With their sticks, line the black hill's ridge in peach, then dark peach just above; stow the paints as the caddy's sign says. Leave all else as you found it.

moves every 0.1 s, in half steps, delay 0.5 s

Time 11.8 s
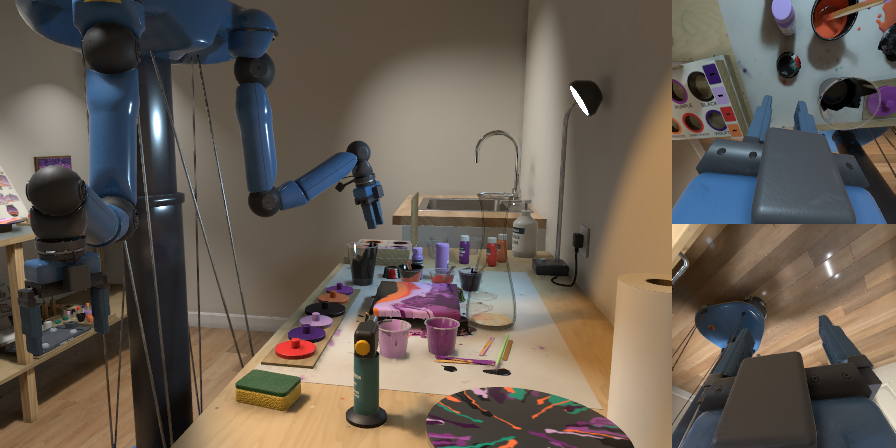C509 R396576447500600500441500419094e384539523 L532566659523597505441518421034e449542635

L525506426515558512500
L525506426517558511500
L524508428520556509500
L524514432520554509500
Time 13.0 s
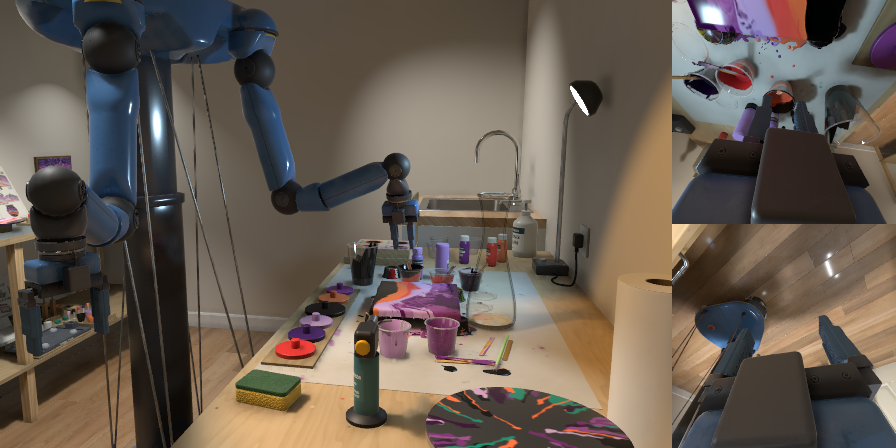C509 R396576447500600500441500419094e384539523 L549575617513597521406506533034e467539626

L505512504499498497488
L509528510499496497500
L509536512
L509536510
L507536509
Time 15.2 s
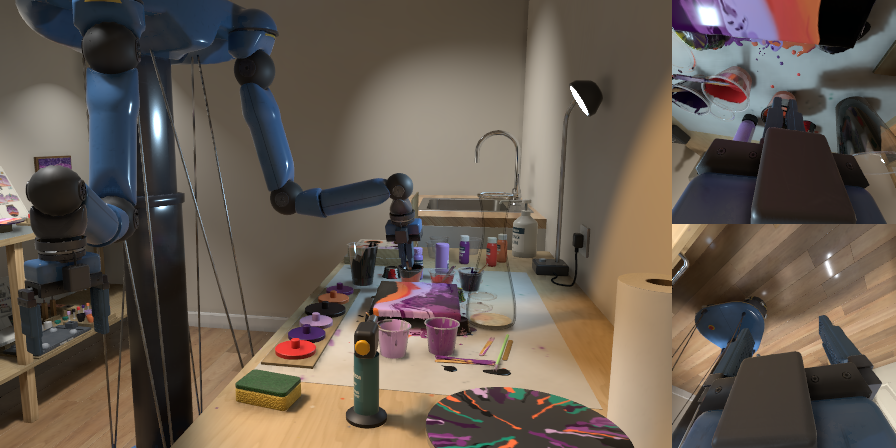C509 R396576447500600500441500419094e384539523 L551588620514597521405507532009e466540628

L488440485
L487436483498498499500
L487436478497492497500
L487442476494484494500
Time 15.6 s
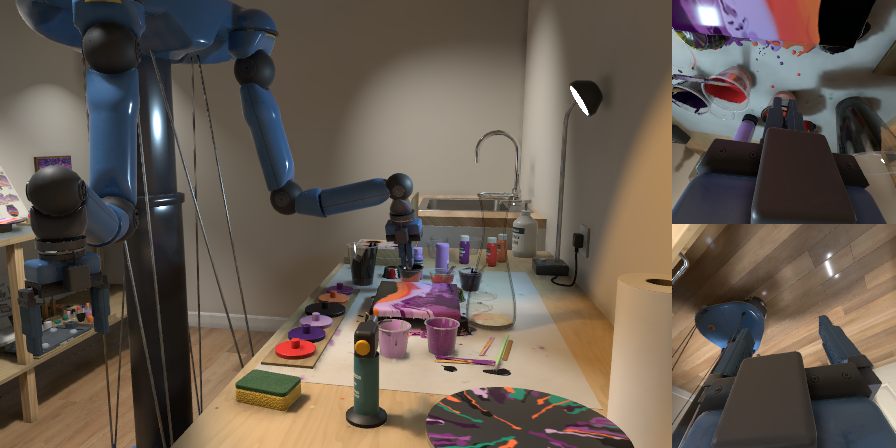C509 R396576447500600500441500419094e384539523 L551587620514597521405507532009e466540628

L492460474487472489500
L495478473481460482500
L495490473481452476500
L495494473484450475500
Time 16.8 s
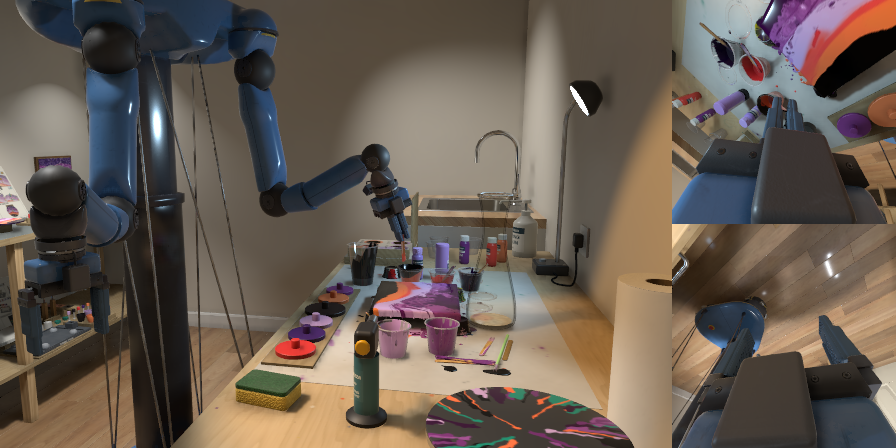C509 R396576447500600500441500419094e384539523 L545566604536592516415539465009e458541627

L498504471505446474500
L498506470509446476500
L500514470510448478500
L501522473509450480500
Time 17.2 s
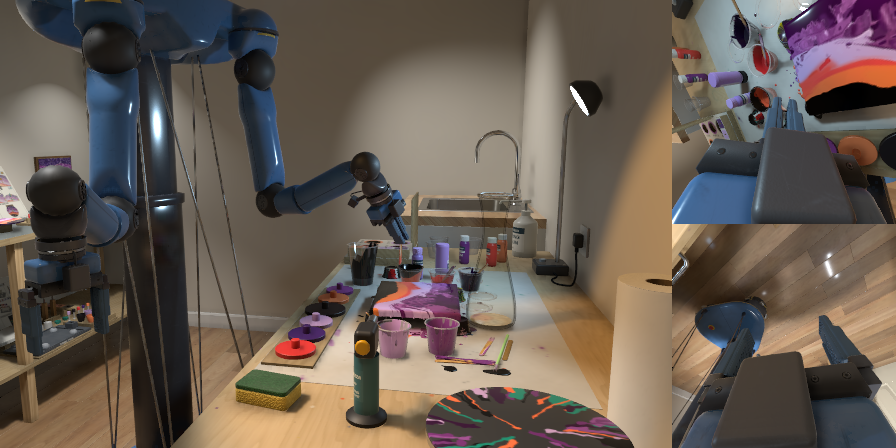C509 R396576447500600500441500419094e384539523 L544566597545584530444553436009e456541625

L500530481508464484500
L500534489503480491500
L499522497501490496500
hold
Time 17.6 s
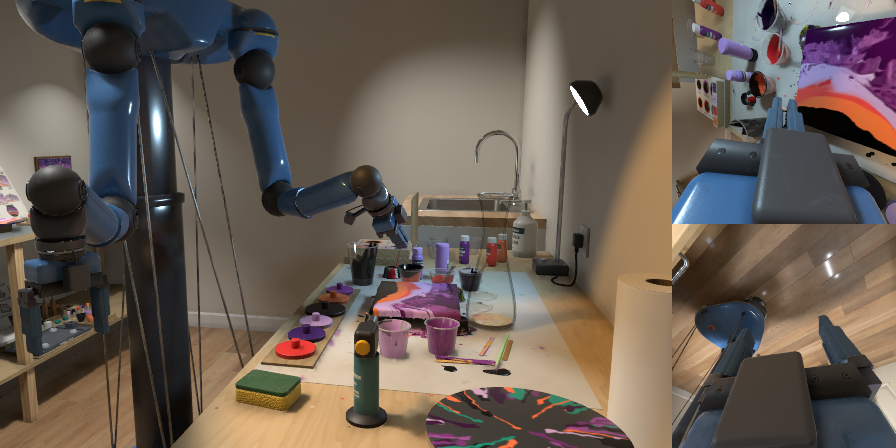C509 R396576447500600500441500419094e384539523 L544567591544573553485564425009e461539617

hold
L500500500
hold
L503504499500502500500
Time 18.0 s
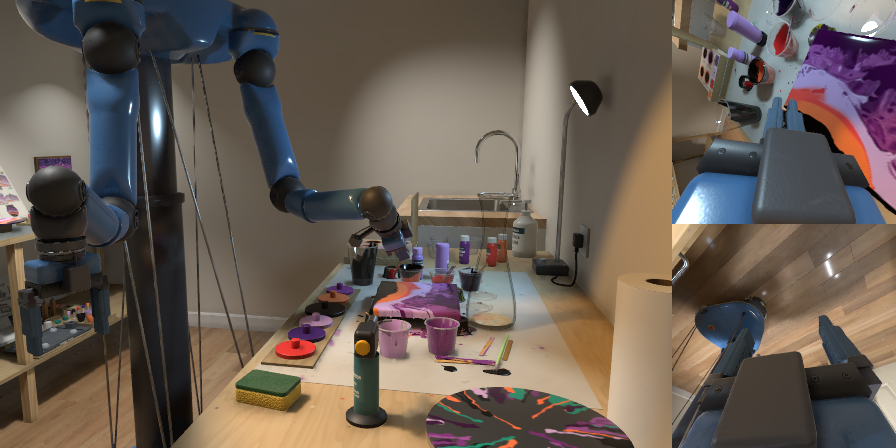C509 R396576447500600500441500419094e384539523 L544574587536565567510568428009e468535607

L502508501
L501510503
L500508500
L500504500
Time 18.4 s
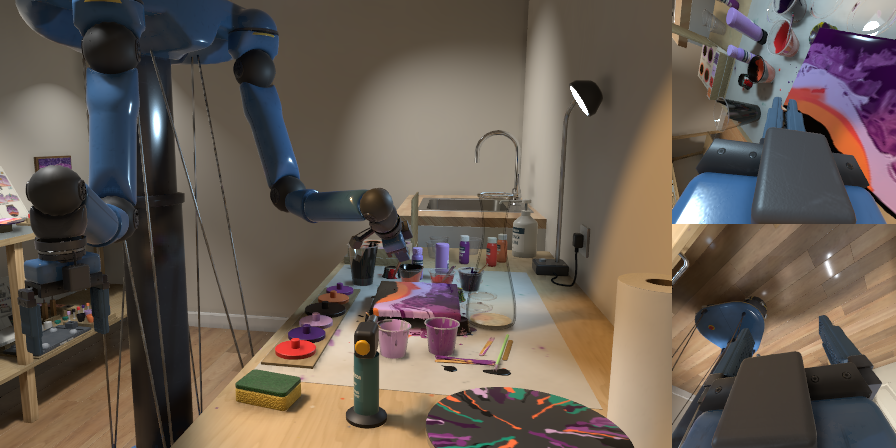C509 R396576447500600500441500419094e384539523 L544574587536565567510568428009e468535607

L500502500
hold
hold
L499500497498502499500
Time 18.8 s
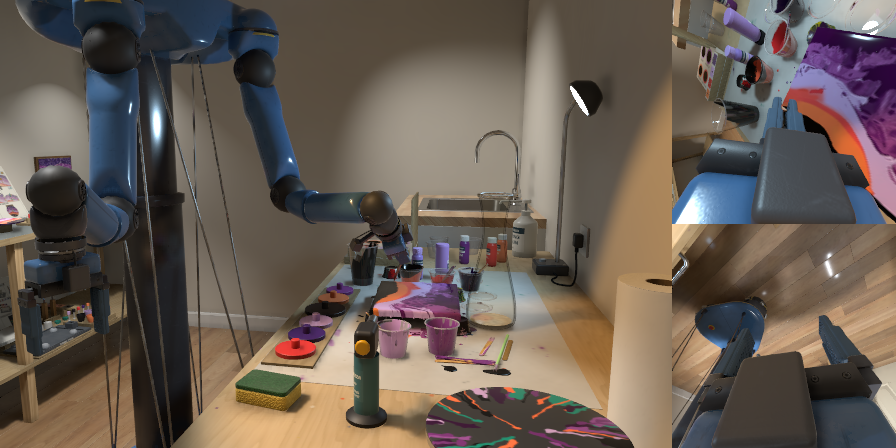C509 R396576447500600500441500419094e384539523 L544576587537565566509568428009e468535607

L500500494
L500500494496504499500
L500500494496504499500
L498500493498504499500
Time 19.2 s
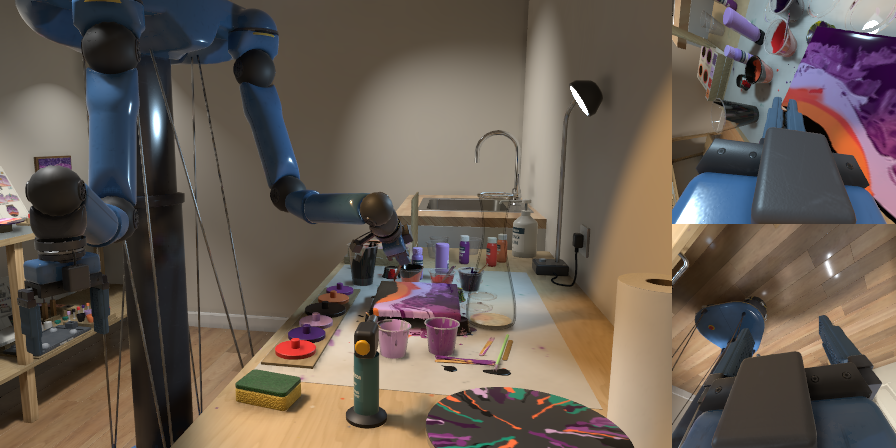C509 R396576447500600500441500419094e384539523 L544576587537565567509569428009e469535607

L499500491497504501500
L498500493497506501500
L498500493498506499500
L498500495496506499500
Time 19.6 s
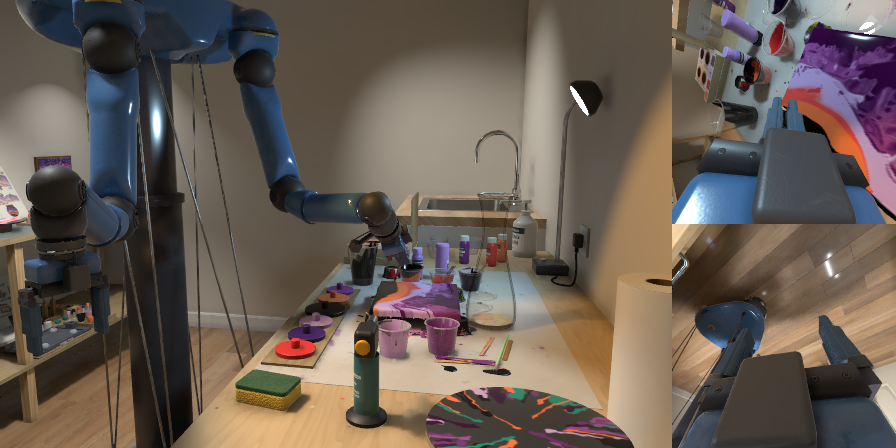C509 R396576447500600500441500419094e384539523 L544576586538565565508568427009e468535607

L498500493496506499500
L498500493498506499500
L498500493497506501500
L498500493496506501500
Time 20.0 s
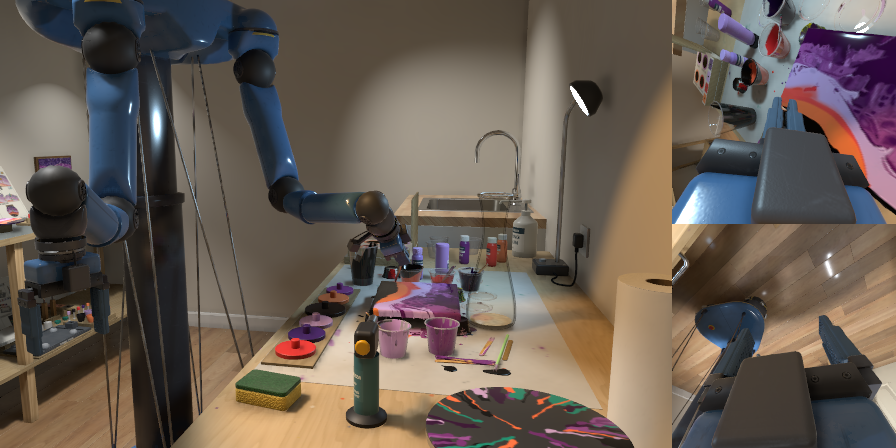C509 R396576447500600500441500419094e384539523 L544576585541566563505567426009e467536607

L498500493496506501500
L496500494498506499500
L496500494498506499500
L496500492497506501500
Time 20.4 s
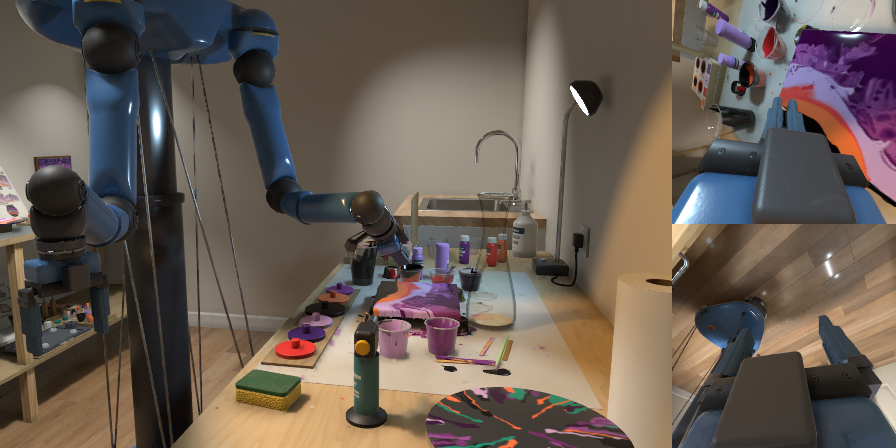C509 R396576447500600500441500419094e384539523 L543576583544566561502567426009e466536608

L496500492496506501500
L498500495496506501500
L498500495497506501500
L496500492498504499500
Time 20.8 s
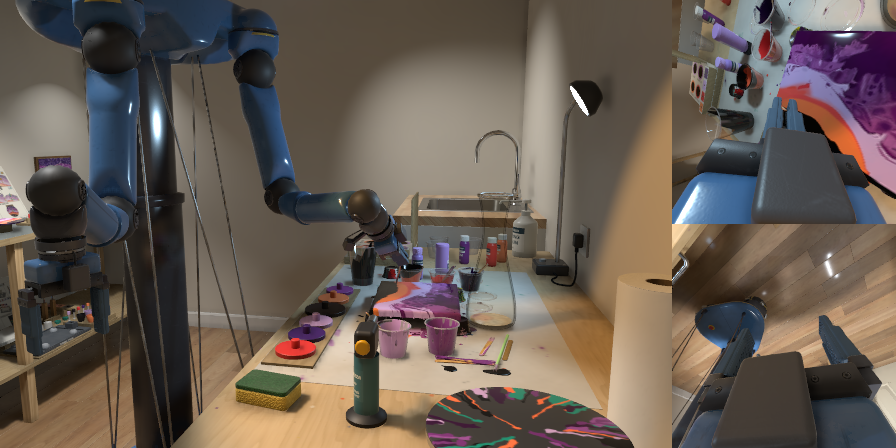C509 R396576447500600500441500419094e384539523 L543576582547567558499566425009e464537609

L496500492498504499500
L498500495
L498500495496502501500
L498500495
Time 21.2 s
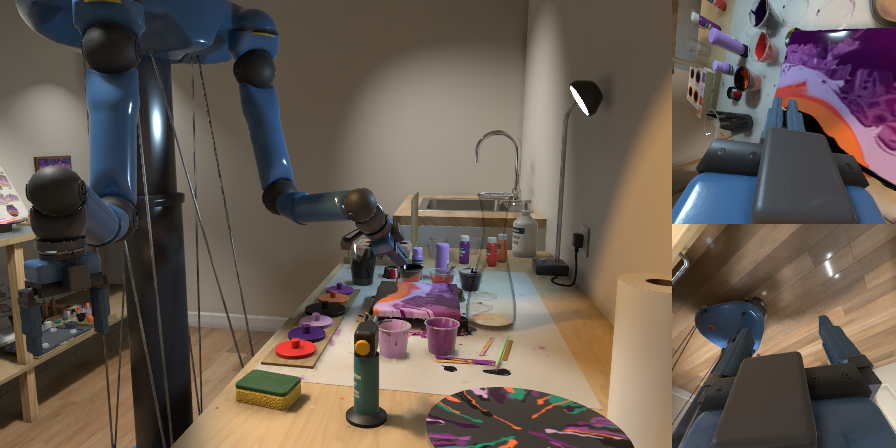C509 R396576447500600500441500419094e384539523 L542575581549568555495565424009e463538610

L498500493497502501500
L498500493497502501500
L500500494
L500500494
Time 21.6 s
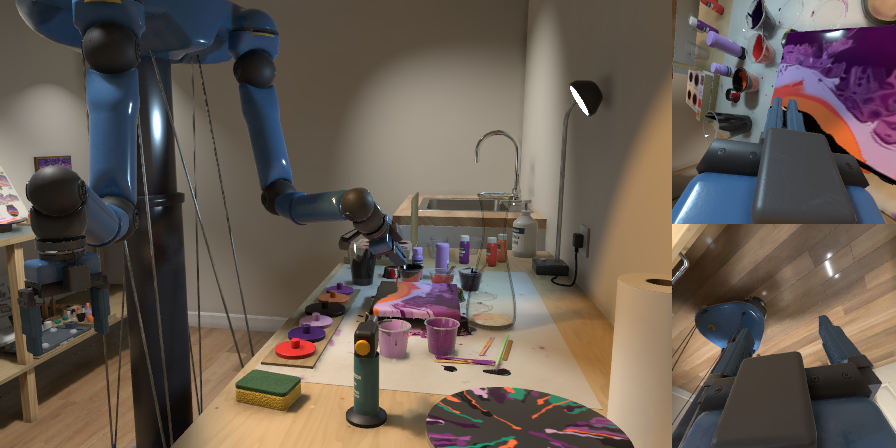C509 R396576447500600500441500419094e384539523 L541575579550568553493564424009e462538611

L501498492496500501500
L500498494
L499500496
L501500498498500499500
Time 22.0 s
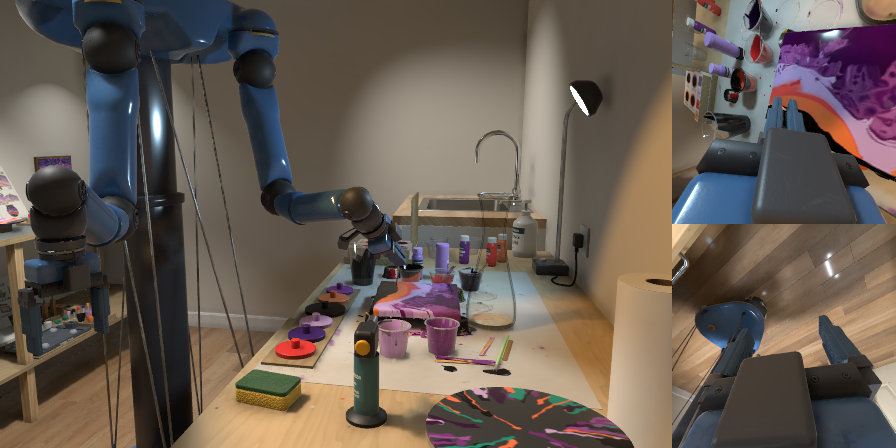C509 R396576447500600500441500419094e384539523 L541575578551569552492563423009e462538611

hold
L500500500
hold
hold
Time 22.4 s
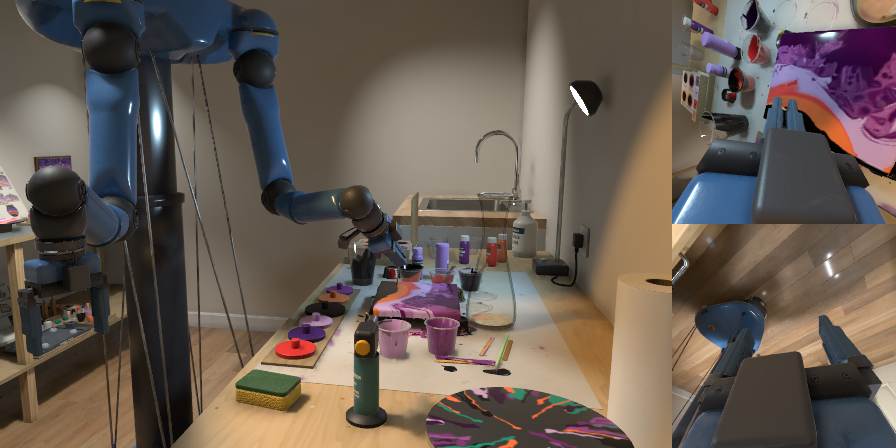C509 R396576447500600500441500419094e384539523 L541575576551570550492562422009e462538610

L501500498
L499500496
L500500494498498499500
L500500494
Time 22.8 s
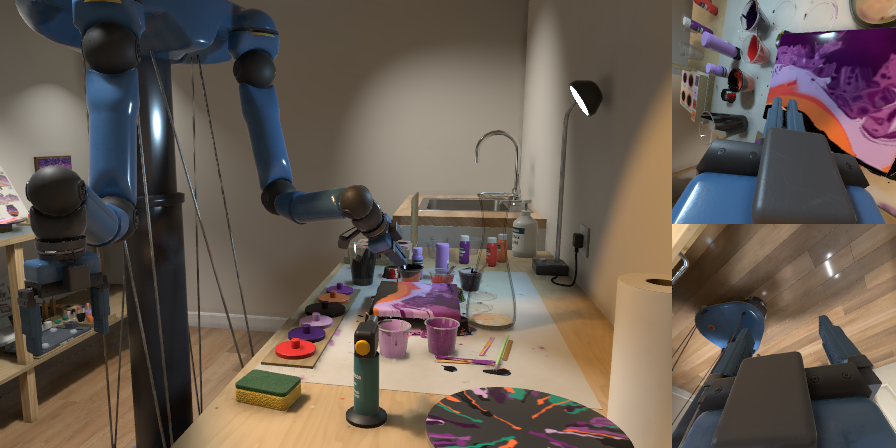C509 R396576447500600500441500419094e384539523 L541575576551570550492562422009e462538610

L500500494497500501500
L500500494496500501500
L500500494
L500500494
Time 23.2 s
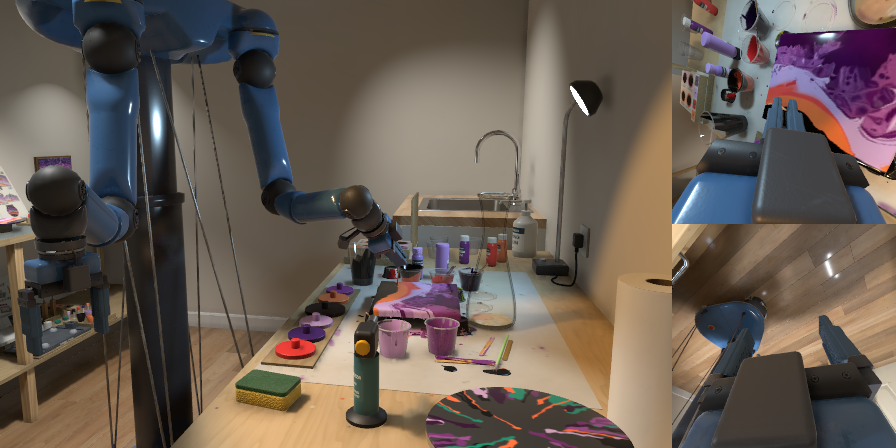C509 R396576447500600500441500419094e384539523 L541575576551570550493562422009e462537610

L500500494
L500500494496500501500
L500500494
L500500494497502501500
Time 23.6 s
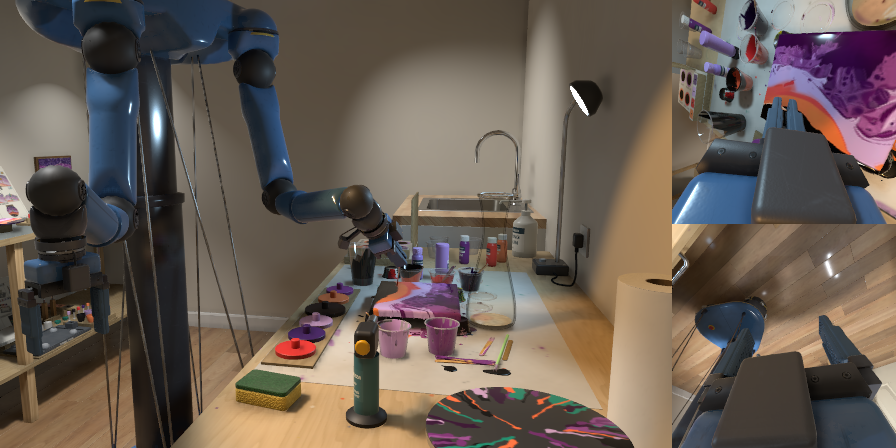C509 R396576447500600500441500419094e384539523 L541575575551570550493561421009e463537609

L500500494
L500500494496504499500
L500500494496504499500
L498500495497504501500
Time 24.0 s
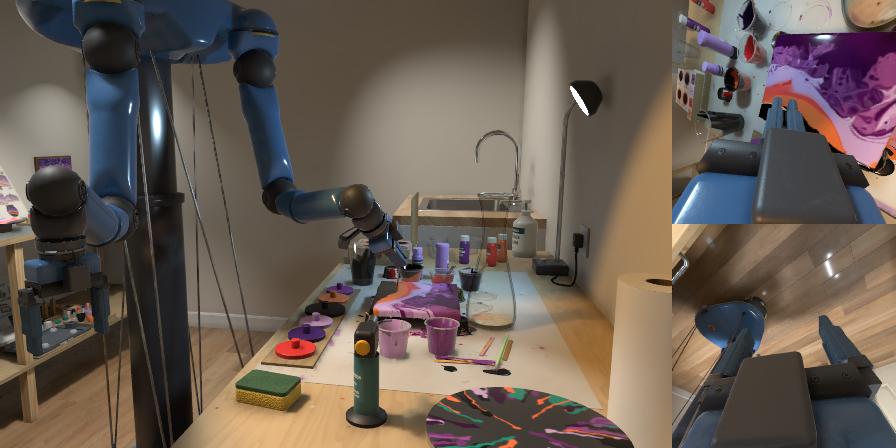C509 R396576447500600500441500419094e384539523 L541574573551571549493560420009e463537608

L498500493497504501500
L496500494498504499500
L496500494496506499500
L496500494496506501500
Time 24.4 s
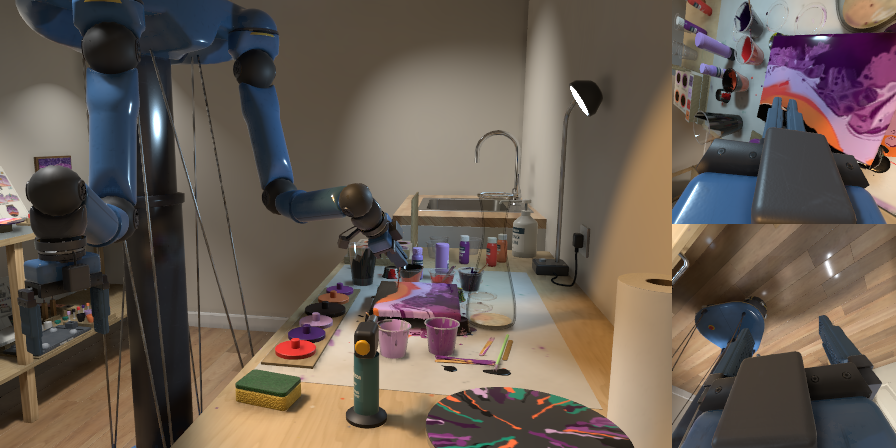C509 R396576447500600500441500419094e384539523 L541574572552571547492559420009e463537608

L496500492497504501500
L498500495497504501500
L498500495497504501500
L498500495497504501500
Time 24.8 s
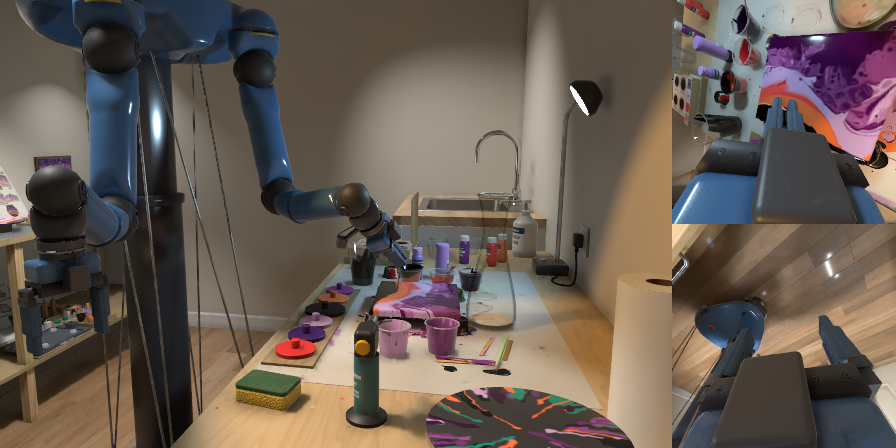C509 R396576447500600500441500419094e384539523 L540574571553572545489559420009e462537609

L496500494497504501500
L496500494497506501500
L498500495498506499500
L498500493496504499500
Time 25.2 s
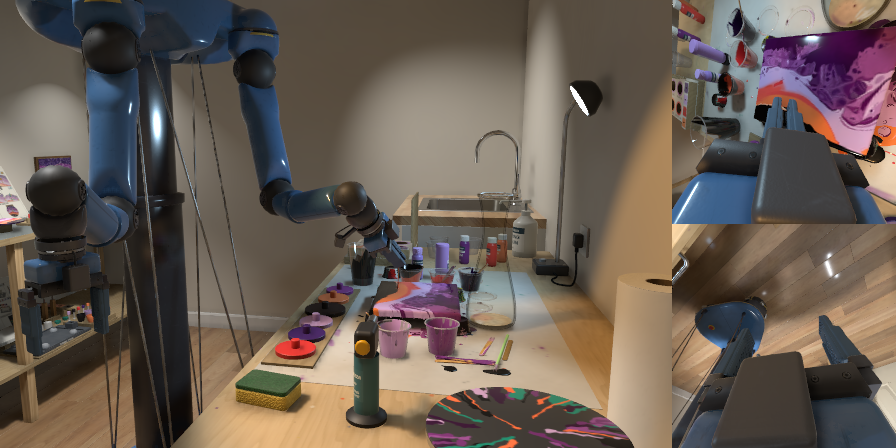C509 R396576447500600500441500419094e384539523 L539574569555573542486557419009e461538610

L496500492496506501500
L496500494497506501500
L496500494497506501500
L496500494497508501500
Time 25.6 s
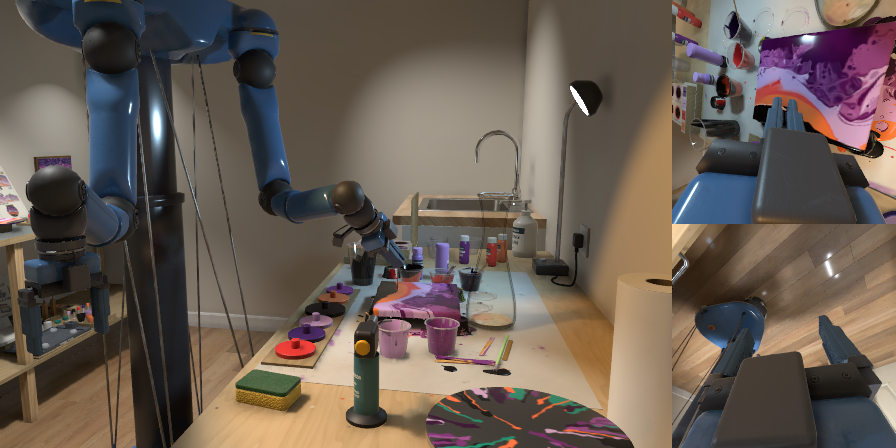C509 R396576447500600500441500419094e384539523 L539574568556573540483557420009e460538610

L498498495
L499496496
L506488494
L511482493
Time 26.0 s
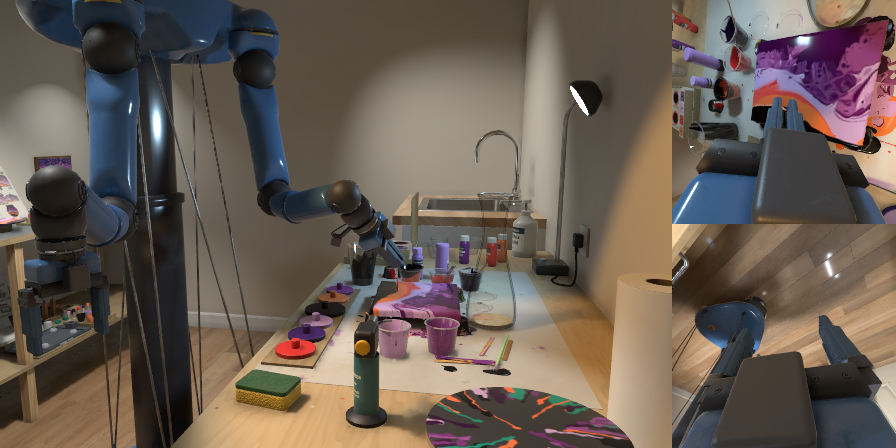C509 R396576447500600500441500419094e384539523 L538574567557573536480556420009e459538611

L508488496
L503496499
hold
hold
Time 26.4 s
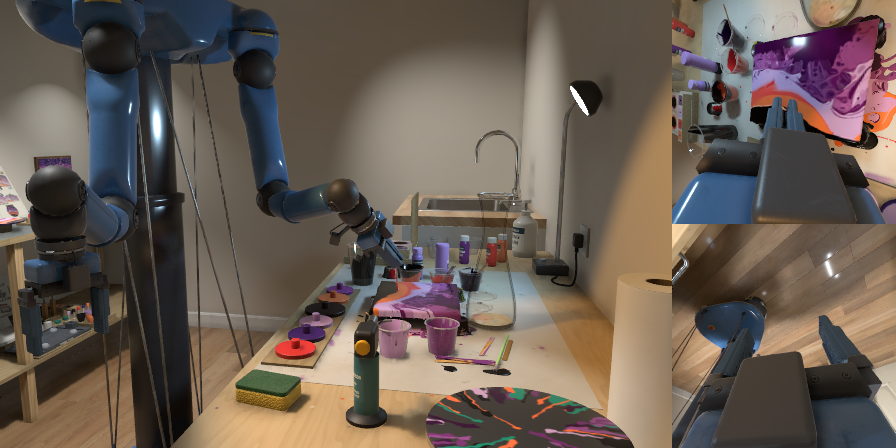C509 R396576447500600500441500419094e384539523 L538573566558574534477555420009e459539612

L506488524497500501500
L515476548496500501500
L522476574493498502500
L526480592490496503500
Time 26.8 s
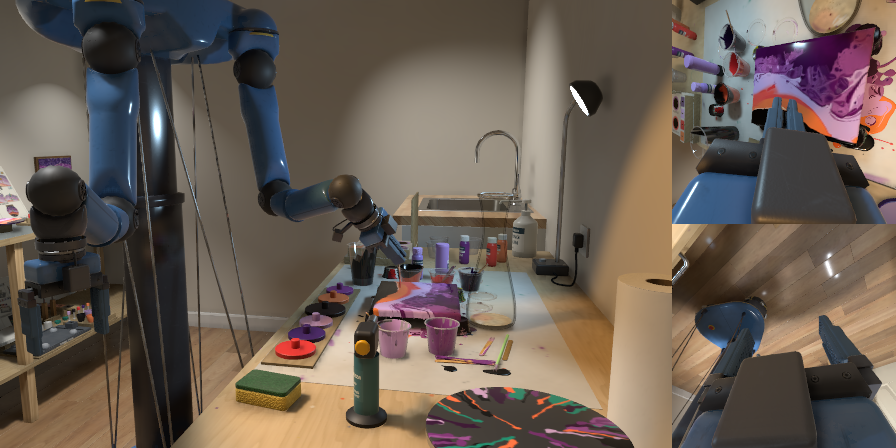C509 R396576447500600500441500419094e384539523 L539571565558574534477555420009e460538611

L529484602489496502500
L529486604489498502500
L527486601489498502500
L527486601489498502500
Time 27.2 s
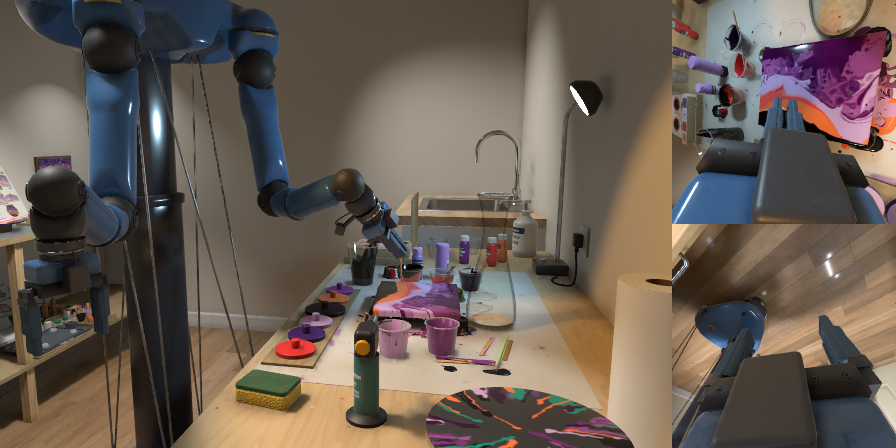C509 R396576447500600500441500419094e384539523 L541568572558575532476553418009e459539614

L528490599487498502500
L527494597489498502500
L521506578493498502500
L513516552496498501500
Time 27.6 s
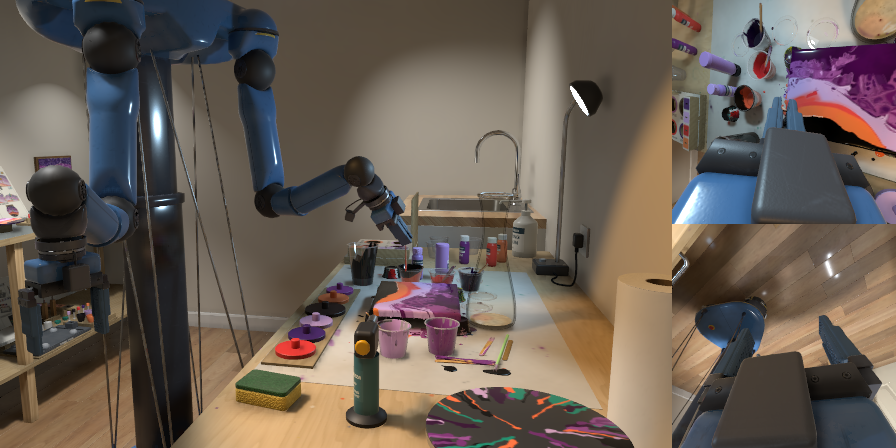C509 R396576447500600500441500419094e384539523 L547564594555579526477544413009e455541624

L506514525
hold
L498500499500500500500
hold
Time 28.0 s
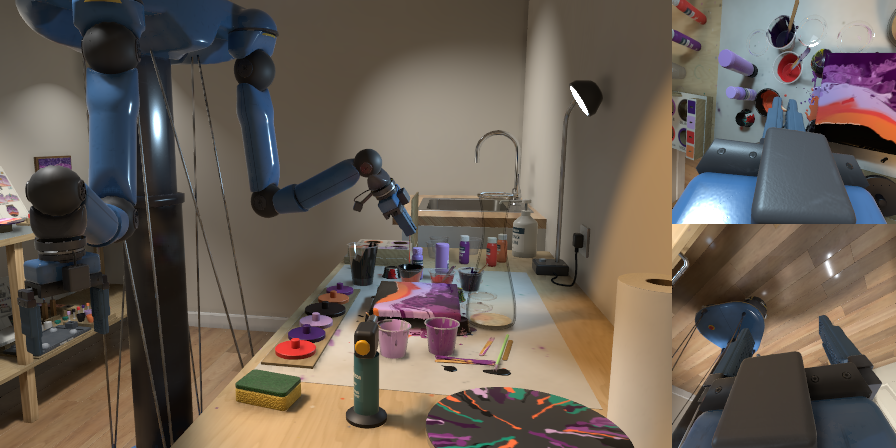C509 R396576447500600500441500419094e384539523 L553563615553583519477536409009e452542630

L500502500
L502518507
L501538515
L501550520
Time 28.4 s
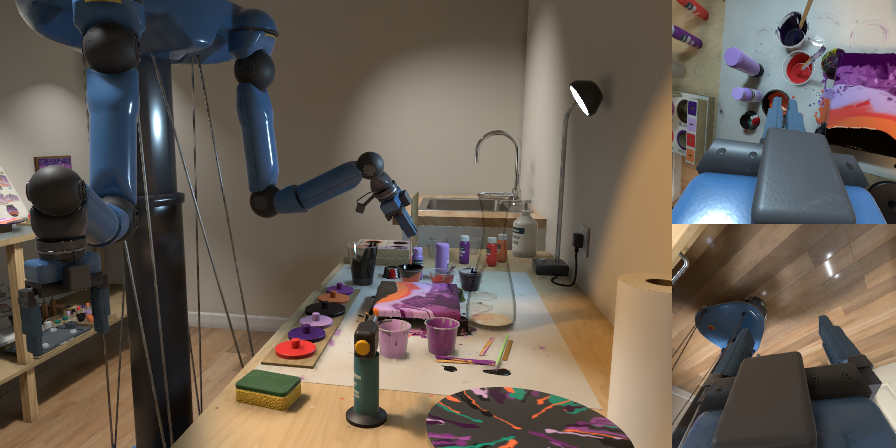C509 R396576447500600500441500419094e384539523 L554565620553583518478534409009e451542631

L504552518
L502550518
L501542515
L501524509
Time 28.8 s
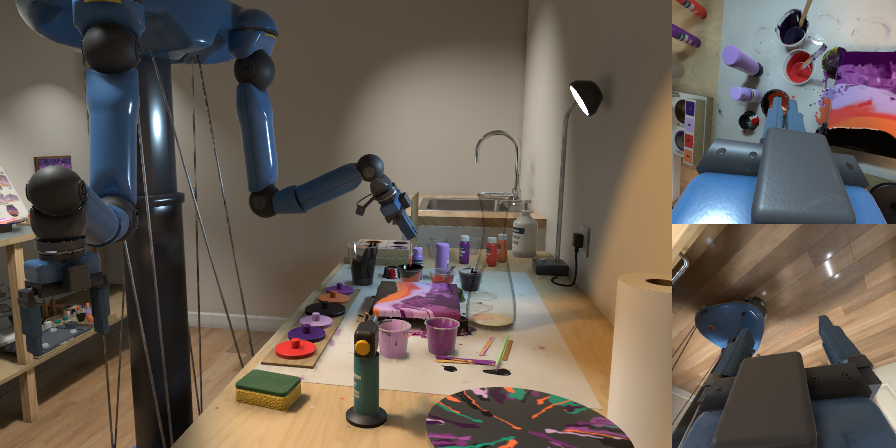C509 R396576447500600500441500419094e384539523 L554568621553583518477534409009e450542631

hold
hold
hold
hold
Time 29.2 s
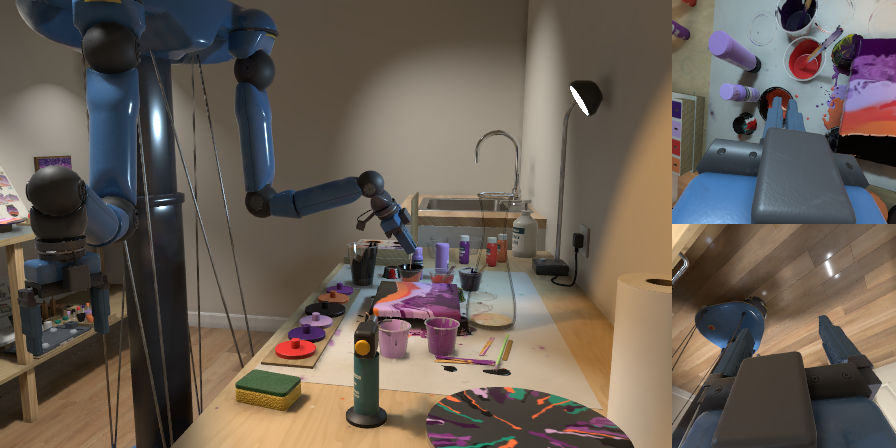C509 R396576447500600500441500419094e384539523 L555579625553583518477534409009e447542632

hold
L498476493
L497454484
L495440477
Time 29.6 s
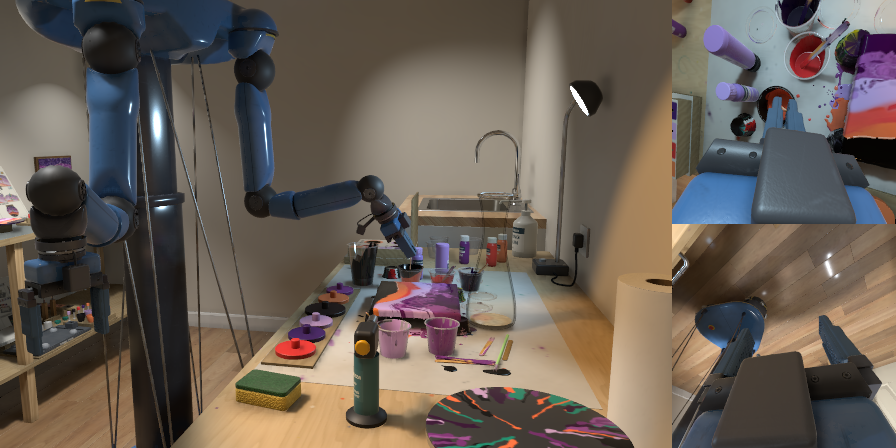C509 R396576447500600500441500419094e384539523 L555581626553583518478534409009e447542633

L494436475
L490442462504500499500
L485456446509498499500
L480476425513498498500
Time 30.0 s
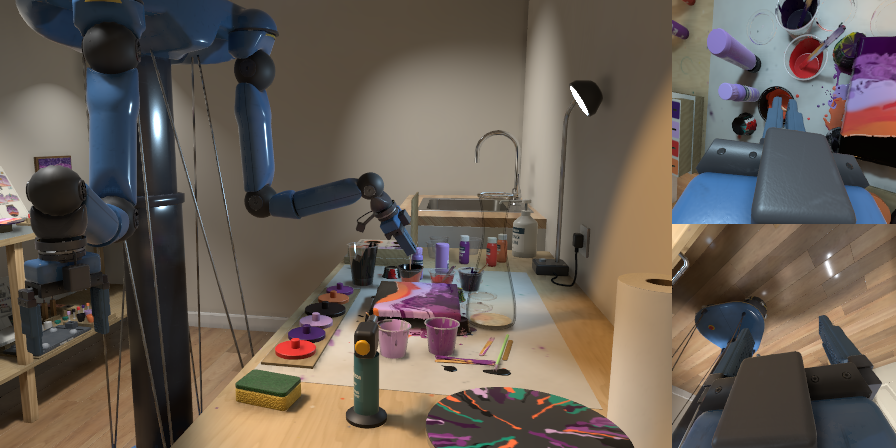C509 R396576447500600500441500419094e384539523 L555578625553583518477534409009e447542632

L477492411516498497500
L475502404518498498500
L473506403520498497500
L473510403520500497500
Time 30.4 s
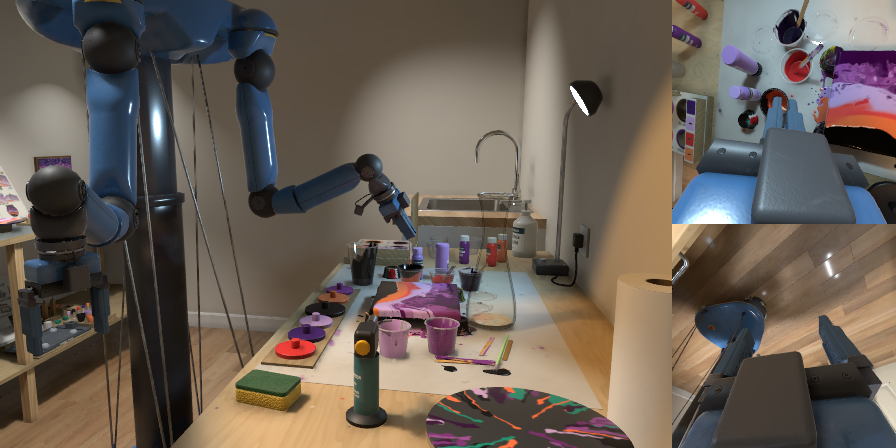C509 R396576447500600500441500419094e384539523 L552564616553582521478537410009e451542631

L471512403520500497500
L471514404518498496500
L474518408518500496500
L477530422516500497500
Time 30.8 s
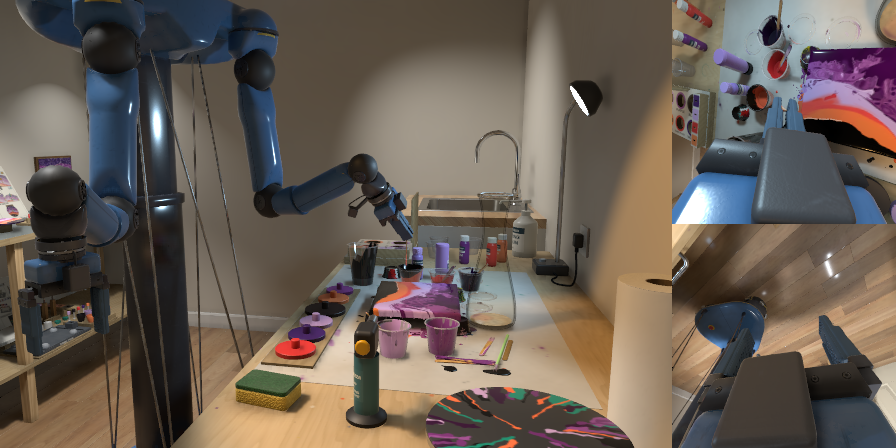C509 R396576447500600500441500419094e384539523 L547564595555577533481550416009e455541624

L481538440511500498500
L489536466507500498500
L496528488
L500520500
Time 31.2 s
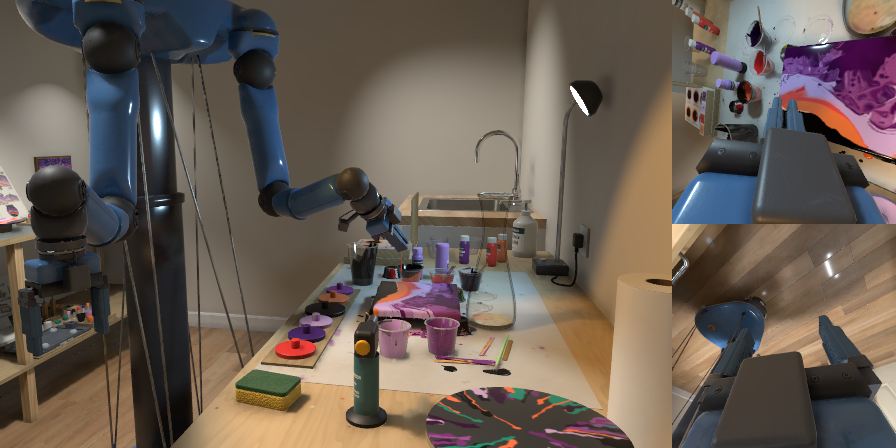C509 R396576447500600500441500419094e384539523 L541567574557569545483563424009e461538611

L499514502
L499508502
hold
hold
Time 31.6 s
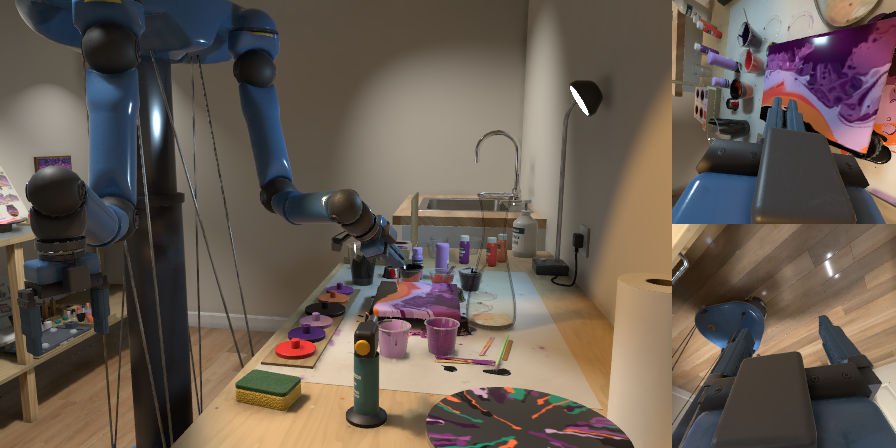C509 R396576447500600500441500419094e384539523 L538574565558565550485569429009e462536605

L498502499497502501500
L497500497497504501500
L496500494497506501500
L496498492497506501500
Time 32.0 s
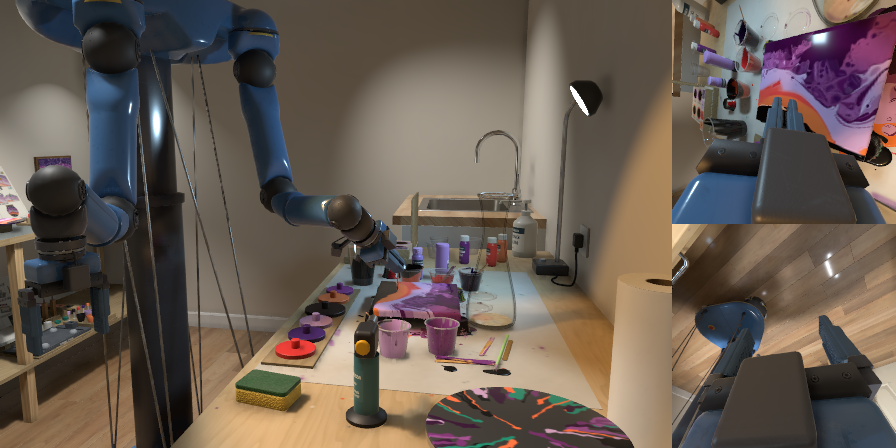C509 R396576447500600500441500419094e384539523 L538576565558565550485569429009e462536604

L495498492497508501500
L494500494497508501500
L493500495497508501500
L493500495497510501500
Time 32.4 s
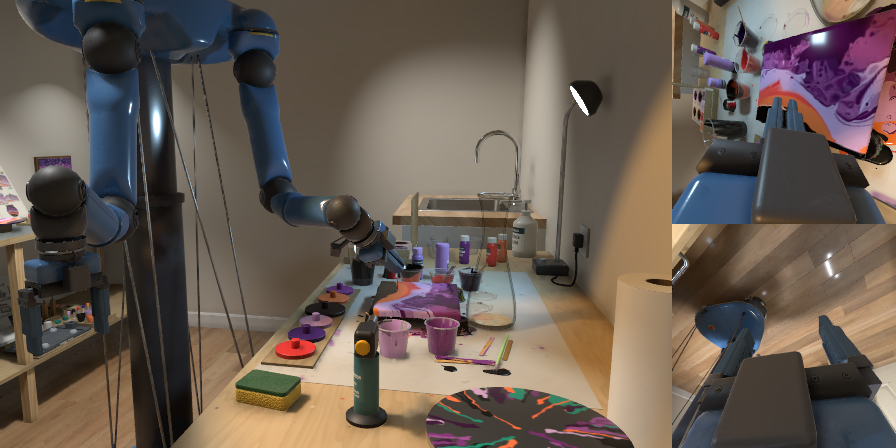C509 R396576447500600500441500419094e384539523 L538576565559565548483568429009e462536605

L493500495497510501500
L493498495497510501500
L493500495497512501500
L492500497497512501500
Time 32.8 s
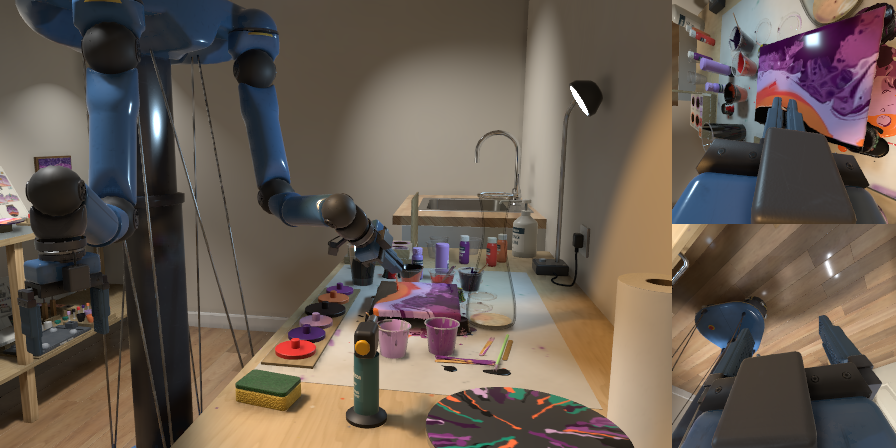C509 R396576447500600500441500419094e384539523 L537576563561566544479568429009e460537606

L491500497497514501500
L491500497497514501500
L491500497497512501500
L491500497497514501500
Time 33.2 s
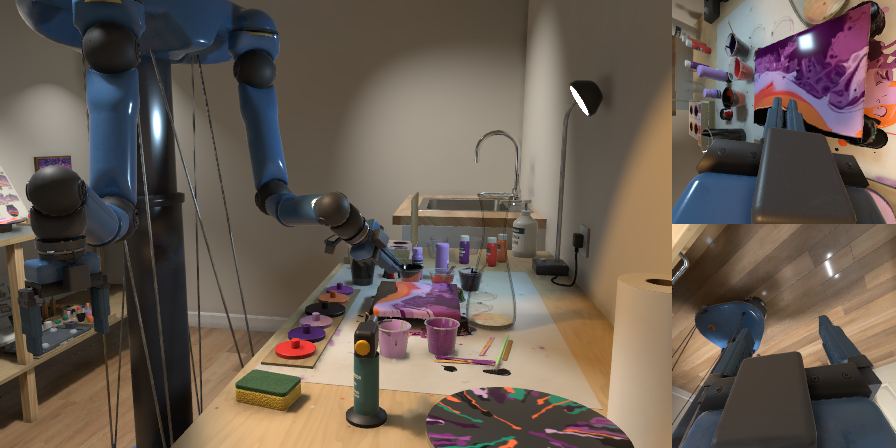C509 R396576447500600500441500419094e384539523 L535576562564567538473566430009e458538609

L491498497497514501500
L491498497497512501500
L490500498497512501500
L490500498499512502500
